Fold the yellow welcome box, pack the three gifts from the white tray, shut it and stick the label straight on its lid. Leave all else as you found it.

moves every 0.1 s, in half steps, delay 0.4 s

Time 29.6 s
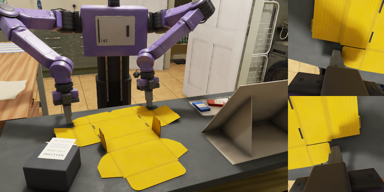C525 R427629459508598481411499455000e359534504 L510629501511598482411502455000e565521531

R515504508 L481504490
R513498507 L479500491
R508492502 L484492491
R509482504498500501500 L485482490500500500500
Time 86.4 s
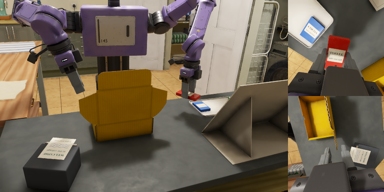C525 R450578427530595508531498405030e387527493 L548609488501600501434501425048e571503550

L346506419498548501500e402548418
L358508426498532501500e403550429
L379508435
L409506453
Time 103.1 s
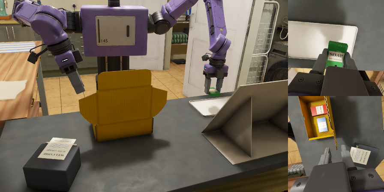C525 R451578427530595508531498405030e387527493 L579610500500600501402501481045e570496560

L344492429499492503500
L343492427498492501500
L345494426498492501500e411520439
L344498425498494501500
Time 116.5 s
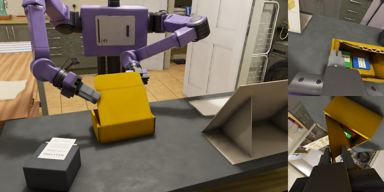C525 R461598449587549495466568565031e395505501 L502604468529549418406499466002e562541524

hold
hold
L495496498501504502520
hold
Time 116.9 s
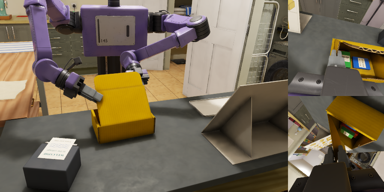C525 R463597448587549494466568565007e396505501 L502603468529548417406499467002e562541524

L497498499
hold
L501500502
L496492514
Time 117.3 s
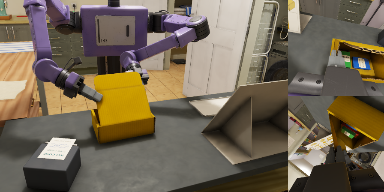C525 R463597448587548494467569565007e396505501 L502603468529548417406499467013e562541524

L490484528
L485474544
L492466549505500502500
L521458539518500504500e542472532
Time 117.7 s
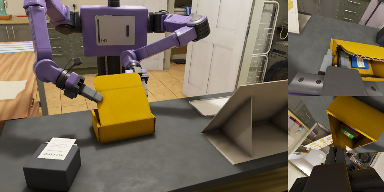C525 R463597448588548494467569564007e396506501 L501603468527548417405499468022e562541524

L548448518532500508500e570460560
L561430490540500511500e581450575
L550414466543502513500e564448568
L523404449543502513500e528448540
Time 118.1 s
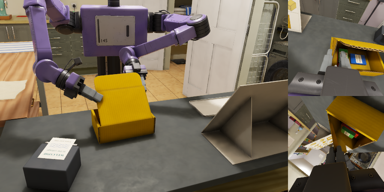C525 R463597448588548494467569564007e396506501 L500599474527549417405499469022e562540524

L486412444542502514500e488454502
L439440449535502511500e446460463
L398470457527502508478e413472435
L374492463516502505500e392480426
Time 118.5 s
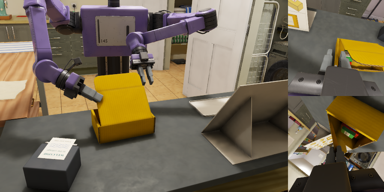C525 R463597448588548494467569564007e396506501 L507589475524565428405500469022e573532534

L368500464e384486431
L374502468e385492441
L388502469e394496454
L413502476e417502467
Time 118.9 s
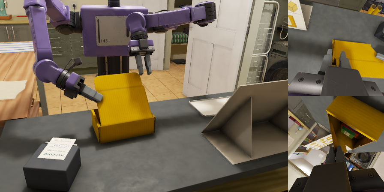C525 R463597448588548494467569564007e396506501 L501578467518580443405500470022e568526531

L440502482
L468502490
hold
L498502496
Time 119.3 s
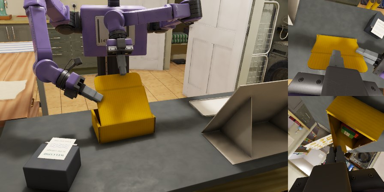C525 R463597448588548494467569564007e396506501 L480577462517582446405501470000e549524521

hold
hold
hold
hold
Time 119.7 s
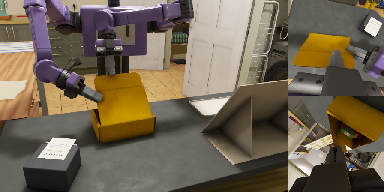C525 R463597448588548494467569564007e396506501 L472577460517582446405500470000e541524518

hold
hold
L501502497
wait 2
R500508500500500504510 L501500497
R500508500500500504507
hold
R500502500
R500502500501498502500
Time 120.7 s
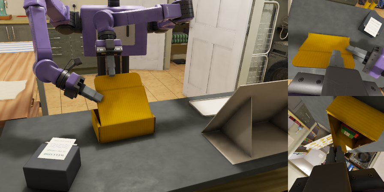C525 R463597448588548494467569564008e396506501 L472578460517582445405500470000e541524518

R502502499504496498500
R502504499505490493500
R502504499508482485500
R504504498511476478500
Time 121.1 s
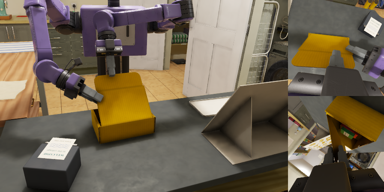C525 R463598448587549494466568564015e396506501 L472577459517582445405500470000e541524518

R504506498514472475500e503566467
R504506498514474475500e515566469
R503506501510478481500
R503504501509484486500
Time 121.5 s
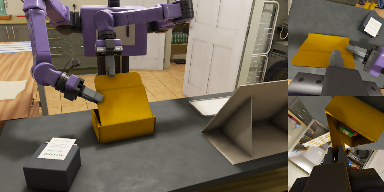C525 R463598448591542504465568564015e396511498 L473577459517582445405500470000e541524518

R503504501505490493484e513524491
hold
hold
R501506502501500502500
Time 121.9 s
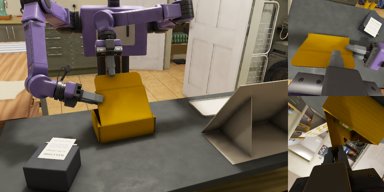C525 R464598448594531518466568565015e397519494 L472578459517582445405500470000e541524518

hold
hold
L494512506500492500500
L486524512500488500500
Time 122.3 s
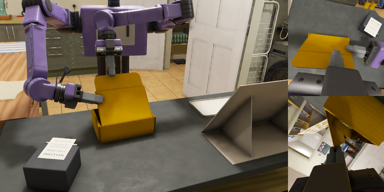C525 R464598448594528521466569564005e399522493 L472577459517582445405500470000e541524518

L482534521500488500500
L484538525
L488542524e490514494
L494548519e494522492
R501506502 L497554511e495528491
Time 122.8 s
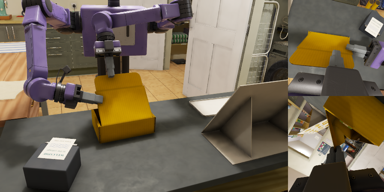C525 R464598448594528521466569564005e399522493 L471580461519582446406500466000e540523518

R501504502503500501500e513498500 L498564508503500501500e495530491
R500508504496500497500e513498500 L493586517512500505500e497542490
R499512507489500497500e509500500 L490606528520500508500e497556486
R498516508483500493500e497504499 L492604520532500513500e505564488
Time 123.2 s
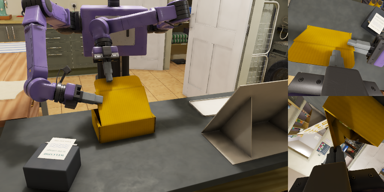C525 R464598449594528520465570563006e398522493 L469587464521581446407500464000e537526517

R497516511479500491500 L498588505540500515500e510562493
R497516511476502488500 L503570494545500517500e513562495
R495516512473502487500 L507560492545500517500
R493530517469500489500 L505546493532500513500
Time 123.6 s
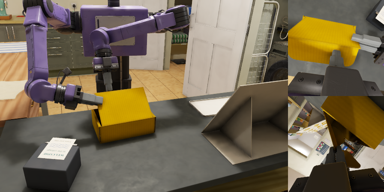C525 R464600450594528519466573559007e400522493 L468598466519585450407500464000e536530516

R491536516469498489500 L503538501
R491530514478498493500 L499524503
R494520510489498497500 L499512503
L497492511
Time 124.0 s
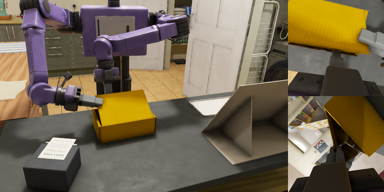C525 R463602451596523514473584546005e397523493 L468609467511595471407500464000e538540515

L495474521496500497500
R496508505 L500446521495500498500e512464505
L509426513494500497500e518456508
L525426491495500498500e526460511
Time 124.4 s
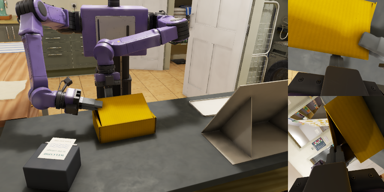C525 R463606452597520511478591534005e393526492 L468613468509597476407500464000e538543514

L541442471494500497500e528476510
L554476448
L559500437494500497500
L552514440
